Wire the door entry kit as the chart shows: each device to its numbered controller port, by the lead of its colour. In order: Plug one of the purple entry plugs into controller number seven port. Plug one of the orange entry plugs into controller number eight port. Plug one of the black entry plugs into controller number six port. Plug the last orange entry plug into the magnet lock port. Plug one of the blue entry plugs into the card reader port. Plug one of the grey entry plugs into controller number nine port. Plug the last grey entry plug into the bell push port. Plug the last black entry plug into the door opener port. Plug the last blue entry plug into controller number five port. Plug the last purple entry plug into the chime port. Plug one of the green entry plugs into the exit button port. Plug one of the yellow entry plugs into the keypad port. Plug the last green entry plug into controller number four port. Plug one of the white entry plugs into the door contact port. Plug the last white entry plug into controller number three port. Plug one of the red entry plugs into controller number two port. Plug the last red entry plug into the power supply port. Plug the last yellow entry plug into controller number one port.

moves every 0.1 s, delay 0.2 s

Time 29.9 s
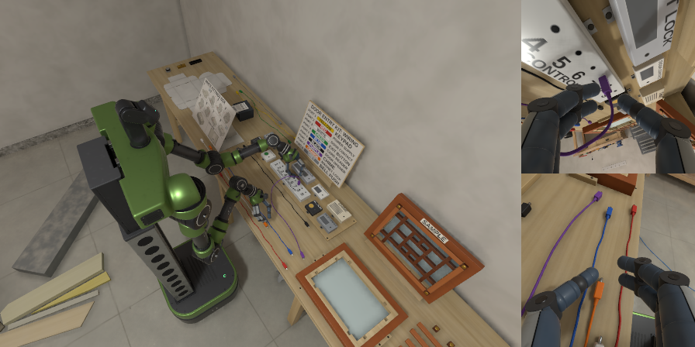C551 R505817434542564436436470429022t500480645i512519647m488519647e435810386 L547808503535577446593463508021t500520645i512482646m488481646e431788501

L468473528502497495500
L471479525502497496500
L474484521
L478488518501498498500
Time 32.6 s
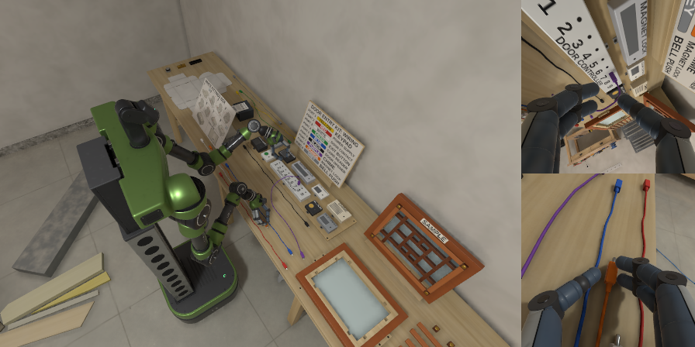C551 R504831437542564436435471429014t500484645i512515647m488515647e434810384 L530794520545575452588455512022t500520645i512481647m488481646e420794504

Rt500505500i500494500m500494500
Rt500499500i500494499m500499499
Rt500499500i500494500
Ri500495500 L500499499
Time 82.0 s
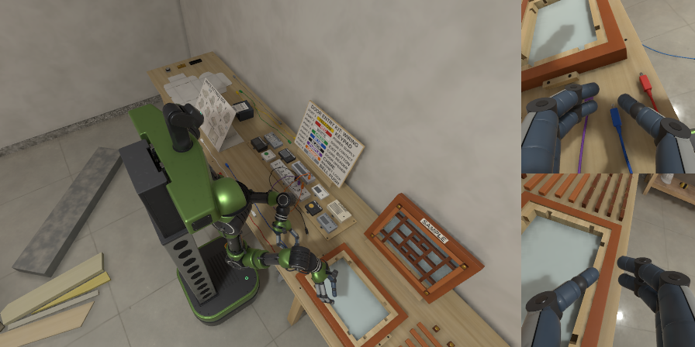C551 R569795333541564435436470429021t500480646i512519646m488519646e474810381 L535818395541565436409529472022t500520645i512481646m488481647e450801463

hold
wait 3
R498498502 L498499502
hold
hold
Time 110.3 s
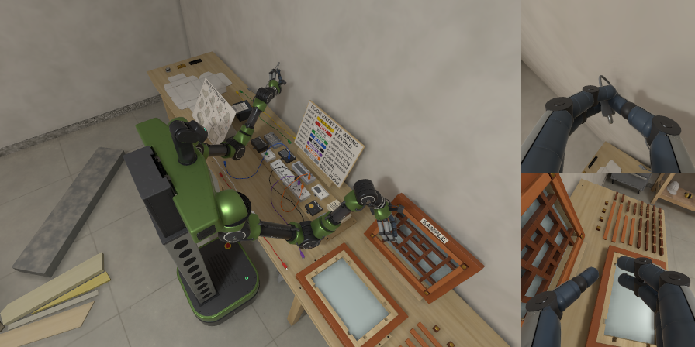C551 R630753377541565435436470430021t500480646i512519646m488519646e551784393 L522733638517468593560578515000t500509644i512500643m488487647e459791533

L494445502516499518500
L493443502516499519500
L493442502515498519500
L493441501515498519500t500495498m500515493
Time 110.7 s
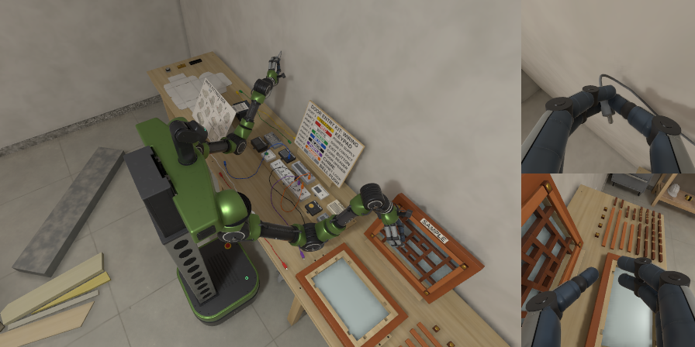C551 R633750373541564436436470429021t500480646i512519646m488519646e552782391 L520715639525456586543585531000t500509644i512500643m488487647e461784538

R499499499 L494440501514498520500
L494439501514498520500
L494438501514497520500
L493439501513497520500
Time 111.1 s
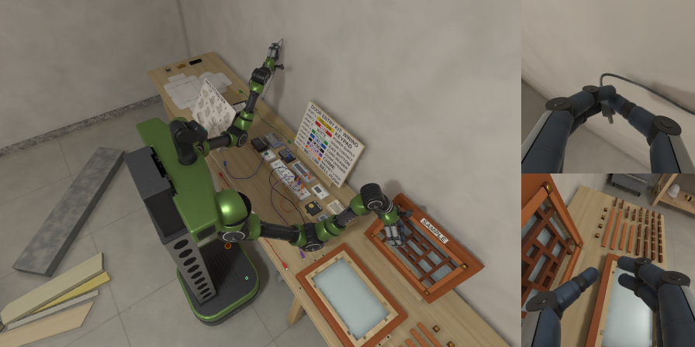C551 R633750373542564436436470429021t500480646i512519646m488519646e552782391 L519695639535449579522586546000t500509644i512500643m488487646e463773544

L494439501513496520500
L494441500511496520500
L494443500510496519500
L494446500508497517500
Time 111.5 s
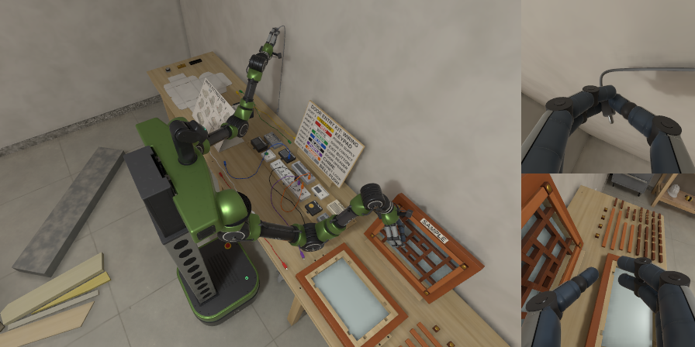C551 R633750373542564436436470429021t500480646i512519646m488519646e552782391 L518675640544446572500580560000t500509644i512500643m488487646e464759550

L494449500507497515500
L495454500505497513500
L496458500504498511500
L497463500502498508500
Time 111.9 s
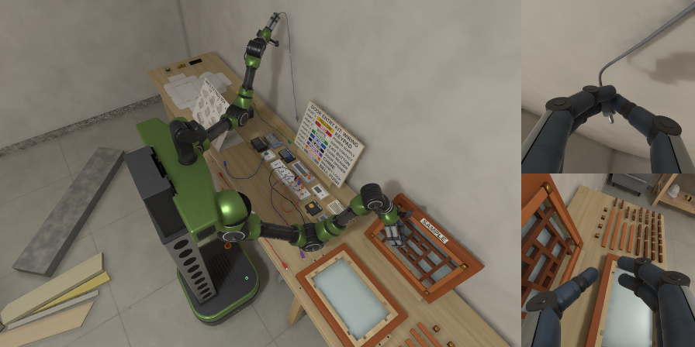C551 R633750373542564436436470429021t500480646i512519646m488519646e552782391 L516657640552449569482572567000t500509644i512500643m488487646e465744553

L497467499501499506500
L497473499
L497478499
L497483499500500501500
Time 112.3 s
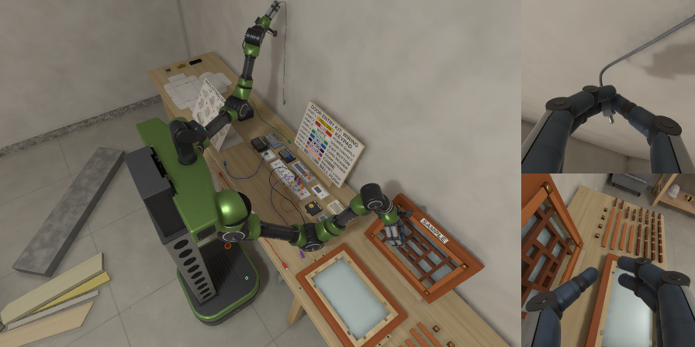C551 R633750373542564436436470429021t500480646i512519646m488519646e552782391 L516645641556453569474569568000t500509644i512500643m488487646e464732554

L498486499
L498490499
L498493499
hold
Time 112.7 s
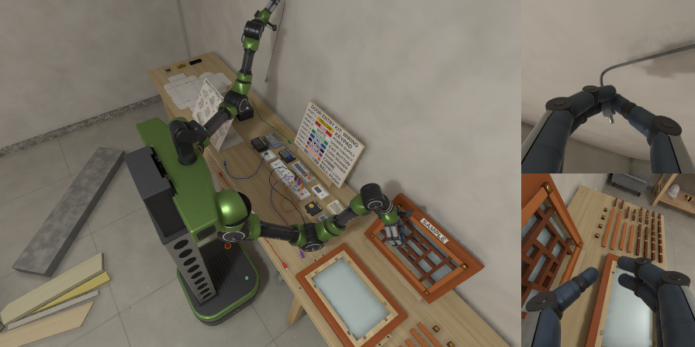C551 R633750373542564436436470429021t500480646i512519646m488519646e552782391 L515640641556454569473568568000t500509644i512500643m488487646e464727554

L499498499
hold
hold
hold
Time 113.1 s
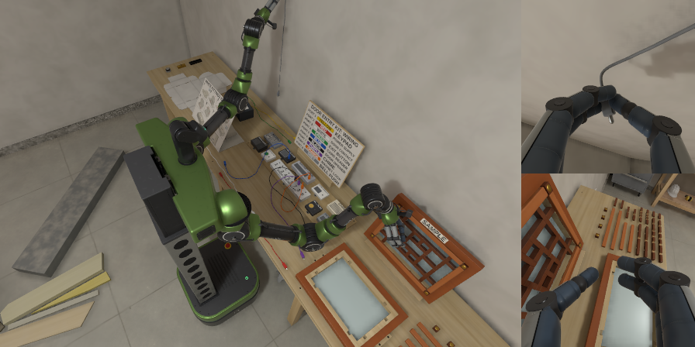C551 R633750373542564436436470429021t500480646i512519646m488519646e552782391 L515638641556454569473568568000t500509644i512500643m488487646e464726554

R499498499 L498498499
R499494499e500494501 L498493499e501494499
R499487500e500487501 L498486499e501487499
R499478500e500479502 L498478499e501479499
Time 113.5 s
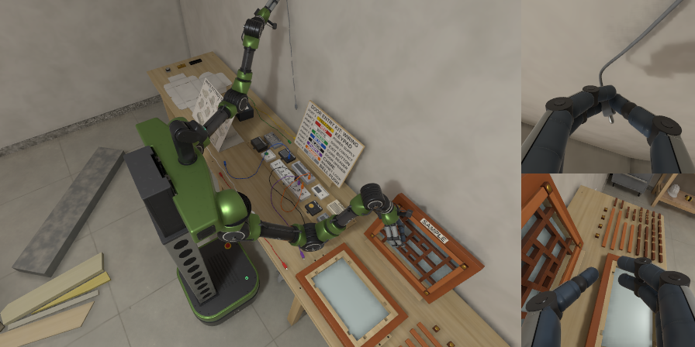C551 R633750373542564436436470429021t500480646i512519646m488519646e552781391 L515638641556454569473568568000t500509644i512500643m488487646e464726554

R499471499e502472502 L498471499e501472499
R499468499e502470501 L498468499e501468499
R499468499e502470501 L499467499e501468499
R499471499e501471501 L499470499e501470499
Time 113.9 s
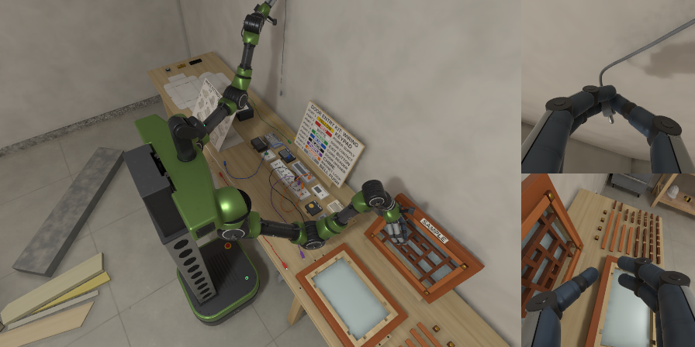C551 R633743373542564435436470429021t500480646i512519646m488519646e553773391 L515631641556454569473568568000t500509644i512500643m488487646e464717554

R499472499e500472501 L499471499e501472499
R499473499e500473501 L499473499e501474499
R499473499e500473501 L498473498e501474499
R499473499e500473501 L498472498e501473499
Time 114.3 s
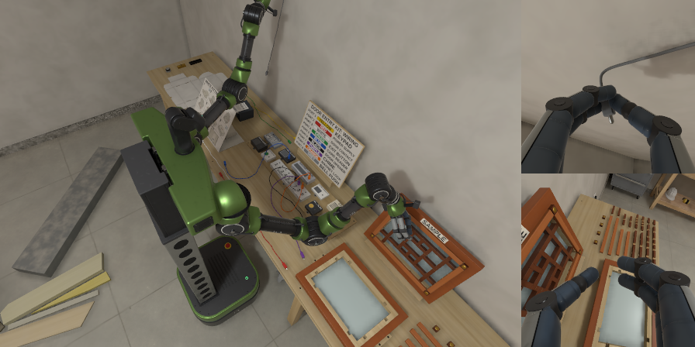C551 R633733373542564436436470429021t500480646i512519646m488519646e553764391 L515621641556454569473568568000t500509644i512500643m488487646e464707554

R499472499e500473502 L498472498e501473499
R499473499e500473502 L499473499e501474499
R499474499e500474502 L499474499e501474499
R499476500e499475502 L499475499e501476499
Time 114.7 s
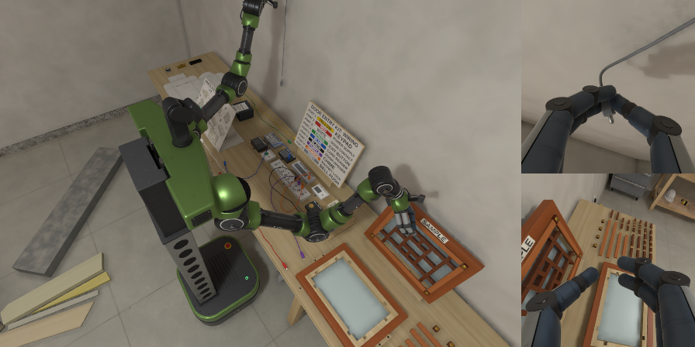C551 R633724373542564436436470429021t500480646i512519646m488519646e553755391 L515612641556454569473568568000t500509644i512500643m488487646e464699554

R499480500e497478501 L498479499e502480500
R498486499 L498486499
R498493499
hold
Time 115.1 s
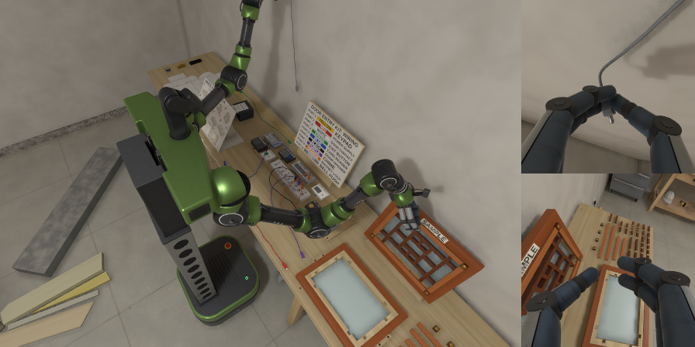C551 R633716373542564436436470429021t500480646i512519646m488519646e552747391 L515604641556454569473568568000t500509644i512500643m488487646e464692554

hold
hold
hold
hold
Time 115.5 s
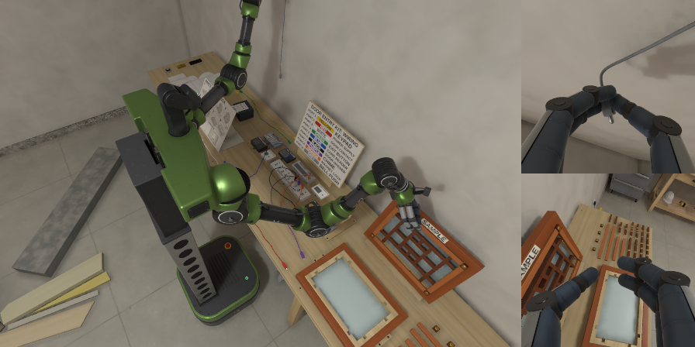C551 R633715373542564436436470429021t500480646i512519646m488519646e552747391 L515604641556454569473568568000t500509644i512500643m488487646e464691554

hold
B496493500
B487482500
B479470500
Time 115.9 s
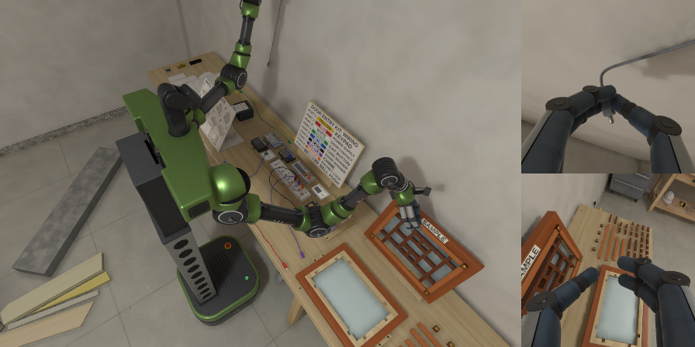C551 R633715373542564435436470429021t500480646i512519646m488519646e552747390 L515603641556454569473568568000t500509644i512500643m488487646e464691553

B473461500
B471457500
B472460500
B478468500
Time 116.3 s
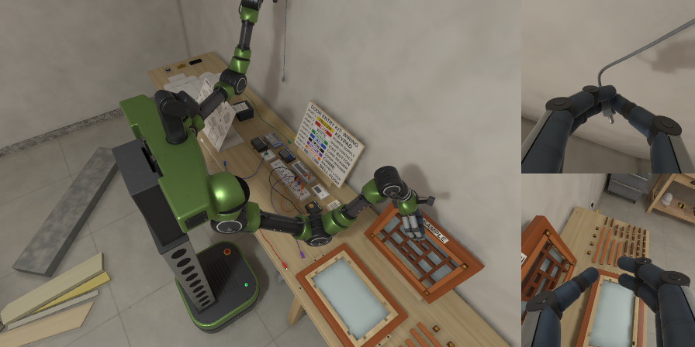C551 R632715356542564435436470429021t500480646i512519646m488519646e551747370 L514603624556454569473568568000t500509644i512500643m488487646e463691534

B487480500
hold
hold
hold
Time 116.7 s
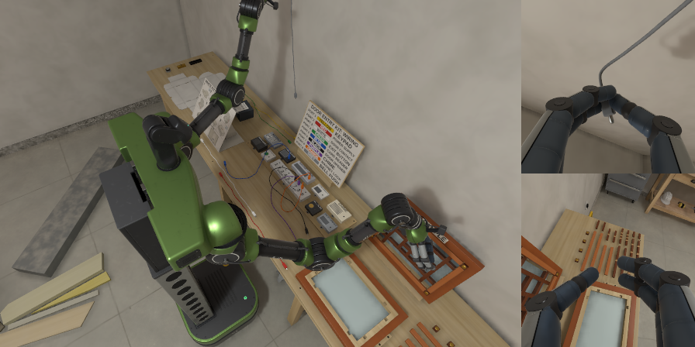C551 R632716339542565436436471429021t500480646i512519646m488519646e551747359 L514602606556453568473568568000t500509644i512500643m488487646e463691522

hold
hold
hold
hold
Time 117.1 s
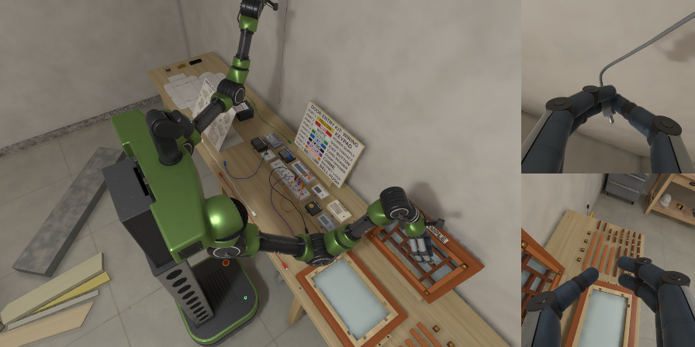C551 R632715343542564435436470429021t500480646i512519646m488519646e551747360 L514604612556454569473569568000t500509644i512500643m488487646e463691523

hold
hold
hold
hold
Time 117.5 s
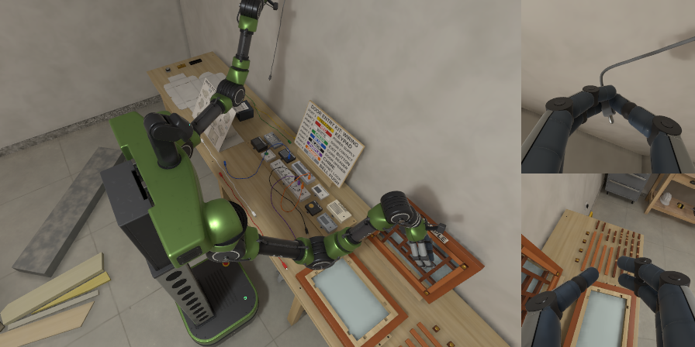C551 R632715341542564436436470429021t500480646i512519646m488519646e551747359 L514603609556454569473568568000t500509644i512500643m488487646e463691522

hold
hold
L498499497
L497500497
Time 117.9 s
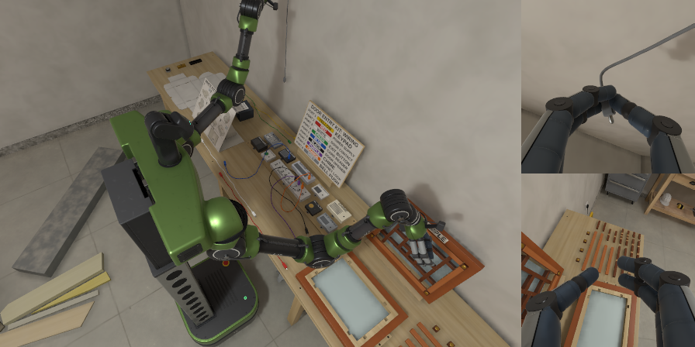C551 R632715342542564436436470429021t500480646i512519646m488519646e551747359 L514603609556454569473568568000t500509644i512500643m488487646e463691523

L494500495
L491500492
L486499488
L483500484
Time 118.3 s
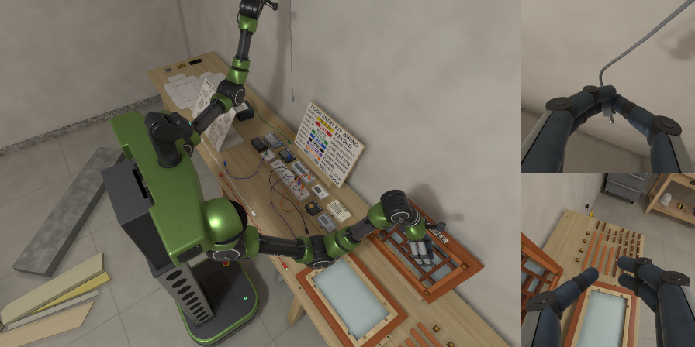C551 R632715341542564436436470429021t500480646i512519646m488519646e551747359 L513604608556454569473568568000t500509644i512500643m488487646e463693523

L480500481504499499500
L478502478507499498500
L474505476511498498500
L471506473513497498500
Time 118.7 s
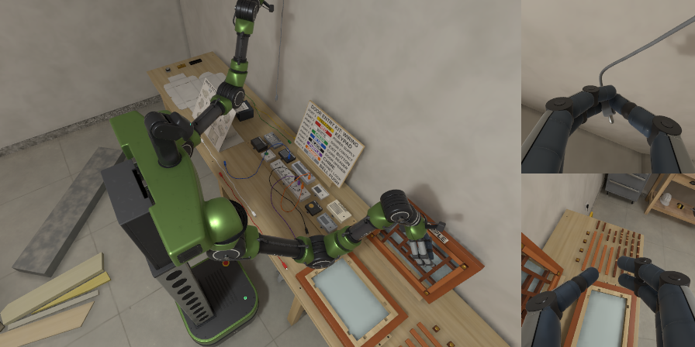C551 R632715341542564436436470429021t500480646i512519646m488519646e551747359 L508604603556452568473567569000t500509644i512500643m488487646e462698524

L467508469515496499500t500492498i500503499m500517492
L464510466515495500500t500489497i500505498m500519491
L461514463515494501500t500487494i500507496m500521489
L460517461515493501500t500484492i500508495m500523488
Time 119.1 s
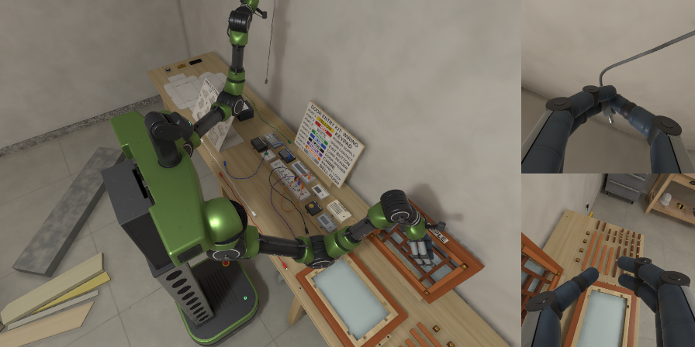C551 R632715342542564436436470429021t500480646i512519646m488519646e551747359 L499606594553442562472557577000t500510644i512501643m488487646e460712524

L460522461514492503500t500482491i500509495m500525487
L460526462514491504500t500482490i500509494m500526486
L462531464512490505500t500481491i500510495
L465536467510490506500i500509495
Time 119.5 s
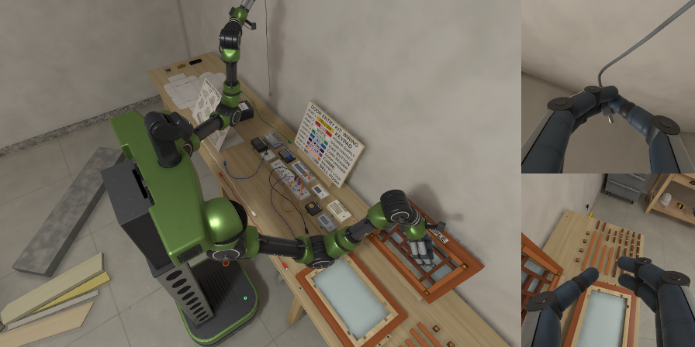C551 R632715341542564436436470429021t500480646i512519646m488519646e551747359 L486612582549433556464543583000t500508644i512503642m488487646e455728522

L468540470508490508500
L472545474505490509500
L477549478502491511500
L482552482498491513500
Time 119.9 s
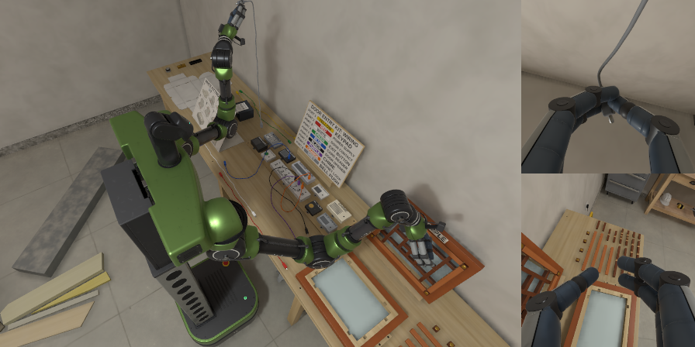C551 R632715341542564436436470429021t500480646i512519646m488519646e551747359 L474625571549431554452530582000t500508644i512503642m488487646e450745517

L486555486495492515500
L491557489492493516500
L496560492490495517500i500509495m500527486
L500562494489496517500
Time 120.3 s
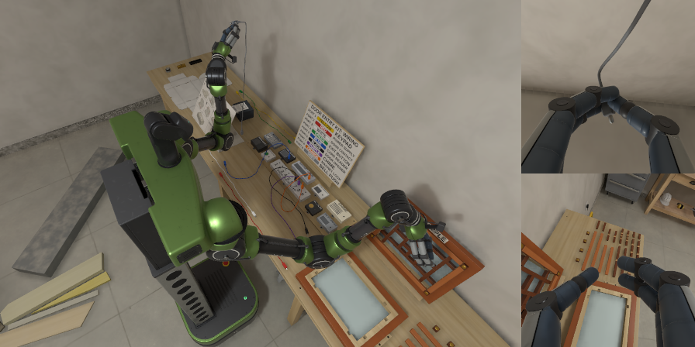C551 R632715341542564436436470429021t500480646i512519646m488519646e551747359 L469643565553441561439524576000t500508644i512503642m488487646e445758509

L505564496488497517500
L508564496488498517500
L512564496488499517500
L514563494489500518500
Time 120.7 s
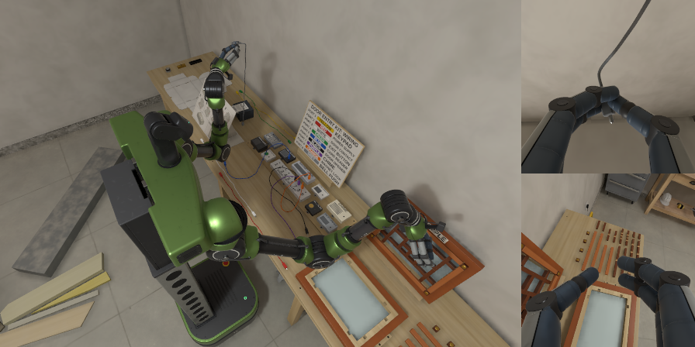C551 R632715341542564436436470429021t500480646i512519646m488519646e551747359 L470664564560460570431520570000t500508644i512503642m488487646e441769499

L517563492489502518500t500484492i500507496m500526487
L518561490490503518500t500489495i500503498m500522489
L519560487490505518500t500495499i500499501m500517493
L520559484491505519500t500494498m500516493
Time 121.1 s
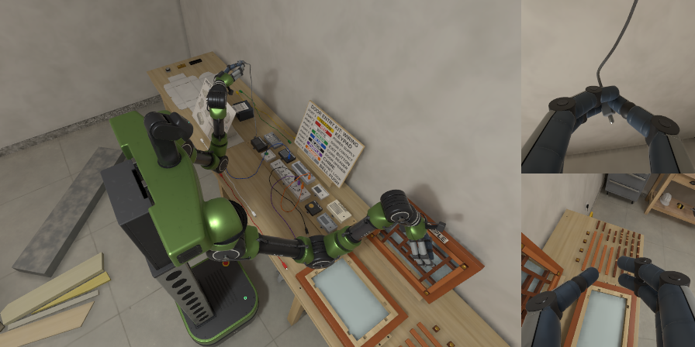C551 R632715341542564436436470429021t500480646i512519646m488519646e551747359 L475686562566482573428514568000t500508644i512503642m488487646e438777488

L521559480491507519500
L522558477492508520500
L522556474493509520500
L522555471494509520500
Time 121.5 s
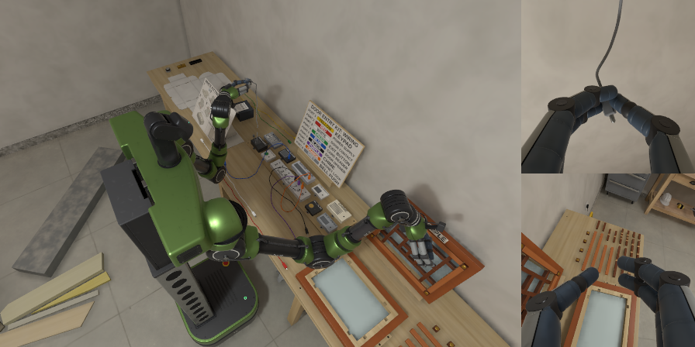C551 R632715341542564436436470429021t500480646i512519646m488519646e551747359 L483707556572505570430506571000t500510645i512502643m488488646e435784477

L522553467495510520500
L522552464495511521500
L521550461496512521500
L520548459496512521500
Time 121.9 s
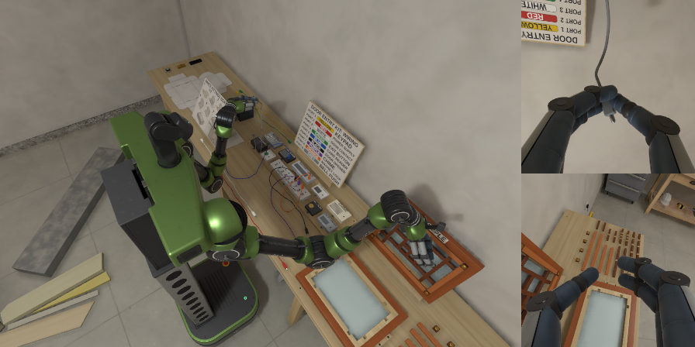C551 R632715341542564436436470429021t500480646i512519646m488519646e551747359 L491726546575527561438496578000t500510645i512502643m488488646e431788466

L519547457497513521500
L518545456498513521500
L517543455499514521500
L515541454499515521500
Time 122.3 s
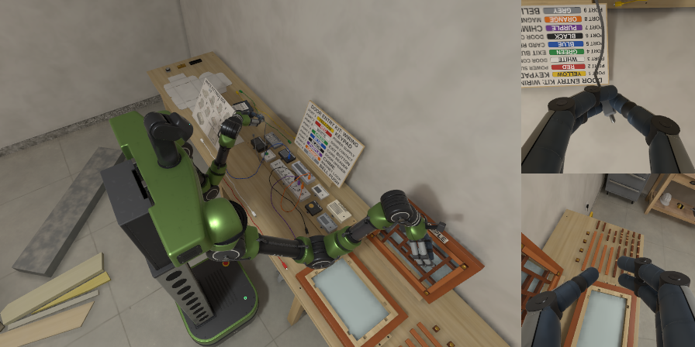C551 R632715341542564436436470429021t500480646i512519646m488519646e551747360 L498743532573547549452485586000t500510645i512502643m488488646e427791457

L514538454500515520500
L513536454500516519500t500489495i500503498m500517492
L512533453501516518500t500492496i500501499m500515493
L511531453502517518500t500491496i500502499m500516493
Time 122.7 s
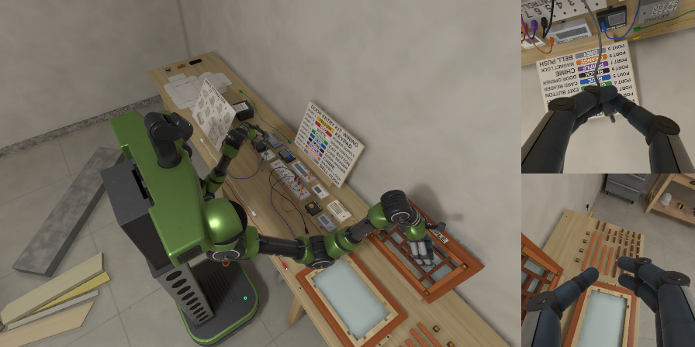C551 R632715341542564436436470429021t500480646i512519646m488519646e551747360 L503757517567565537471476593000t500510645i512502643m488488646e423792450

L510528453502518518500t500492497i500501500
L510526453503518517500t500491496i500501499
L509523453503518516500t500488495i500503498m500518492
L509521452504519515500t500485493i500505497m500520491
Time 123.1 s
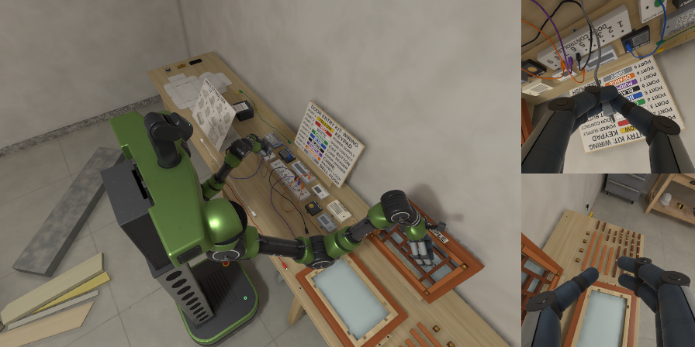C551 R632715341542564436436470429021t500480646i512519646m488519646e551747360 L507768500558577527496470595000t500510645i512502643m488488646e419792447

L509518452505519515500t500488495i500503498m500518492
L508516452505520514500t500486494i500505498m500520491
L508513452506520514500t500484492i500506496m500522489
L509512451506520513500t500481490i500508495m500524487
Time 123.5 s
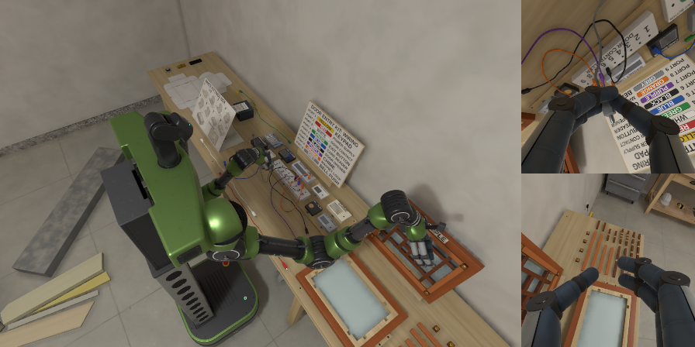C551 R632715341542564436436470429021t500480646i512519646m488519646e551747360 L511775484548586520522466592000t500509645i512503642m488488646e418793445

L510510451507520512500t500479488i500510494m500526486
L511511451507520512500t500480489i500509495
L511512451508520512500
L512515451508520513500
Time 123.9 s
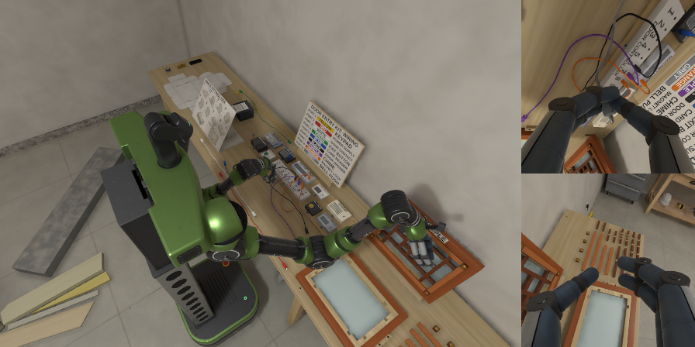C551 R632715341542564436436470429021t500480646i512519646m488519646e551747360 L514780468538591517547465581000t500508644i512504641m488488646e420792444

L513519453508519514500t500483491i500507496m500525487
L514524454508517515500t500482491
L514527456509516516500t500484492i500506497m500524488
L514530458509515517500t500485493i500505497m500523488
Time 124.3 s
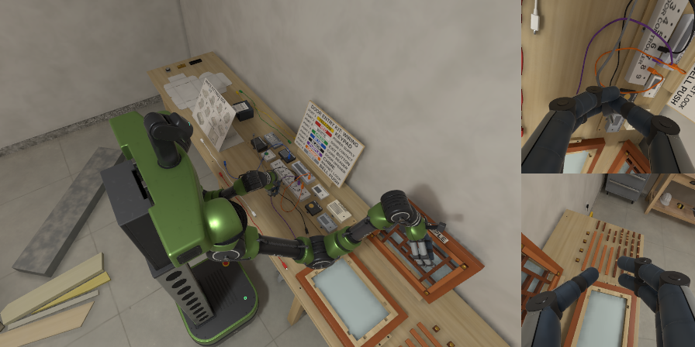C551 R632715341542564436436470429021t500480646i512519646m488519646e551747360 L518786451528594519569467564000t500509644i512504641m488488646e424792441

L514532460509514517500t500484492i500506497m500524488
L513534461509514518500t500486494i500504498m500522489
L512535463510513518500t500484492i500506497m500524488
L512536465510512518500t500481490i500508495m500525486
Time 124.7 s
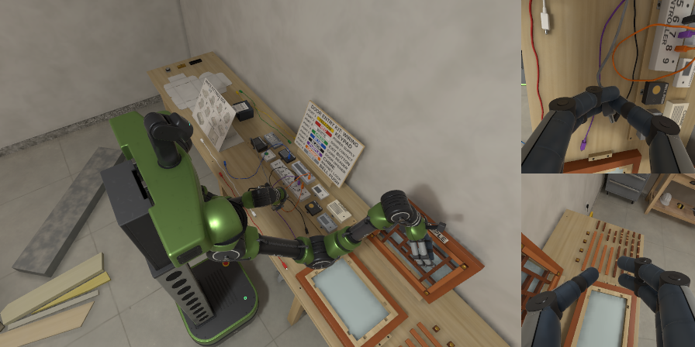C551 R632715341542564436436470429021t500480646i512519646m488519646e551747360 L523796437512596526584476548000t500509644i512504642m488488646e431790437

L511536467511510519500t500480489i500509495m500526486
L510536470511510519500
L509536473511508520500t500480490
L508537476510507520500
